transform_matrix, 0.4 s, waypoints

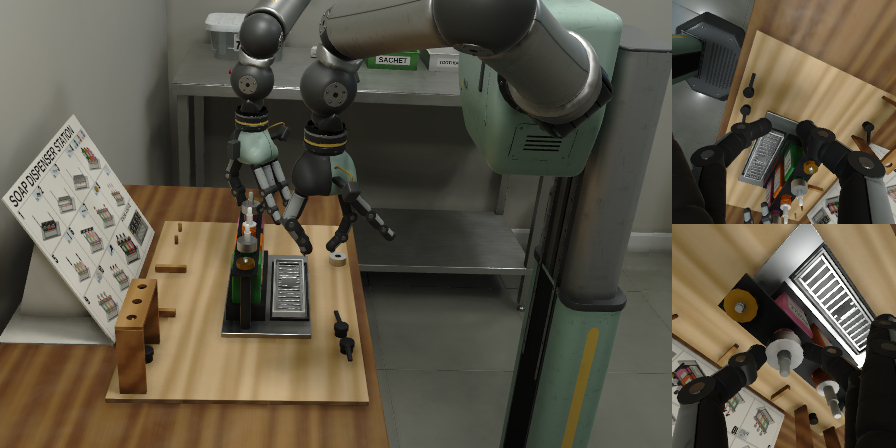R 509 -69 170, 0 0 -100, -78 63 0, 29, tips 0 -24 145, 23 83 143, 0 23 146, -23 84 143. L 395 251 251, 0 0 -100, 94 33 0, 21, tips 0 20 145, 23 -102 129, 0 -19 147, -23 -103 129. Base. Camera 453 1257 764, -7 -90 -43, -100 5 6
right matrix: -0.628 -0.778 -0.004 0.509 -0.778 0.628 -0.002 -0.069 0.004 0.002 -1.000 0.170; gripper: 0.029; thumb: 0.000 -0.024 0.145; index: 0.023 0.083 0.143; middle: 0.000 0.023 0.146; ring: -0.023 0.084 0.143
left matrix: -0.328 0.945 0.003 0.395 0.945 0.328 0.001 0.251 0.000 0.003 -1.000 0.251; gripper: 0.021; thumb: 0.000 0.020 0.145; index: 0.023 -0.102 0.129; middle: 0.000 -0.019 0.147; ring: -0.023 -0.103 0.129
base: 0.000 0.000 0.000

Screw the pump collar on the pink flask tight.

right matrix: -0.528 -0.849 0.001 0.511 -0.849 0.528 -0.001 -0.069 0.001 -0.001 -1.000 0.170; gripper: 0.031; thumb: 0.000 -0.025 0.145; index: 0.023 0.084 0.143; middle: 0.000 0.024 0.146; ring: -0.023 0.085 0.143
left matrix: -0.328 0.945 0.002 0.396 0.945 0.328 0.000 0.251 0.000 0.002 -1.000 0.250; gripper: 0.022; index: 0.023 -0.103 0.129
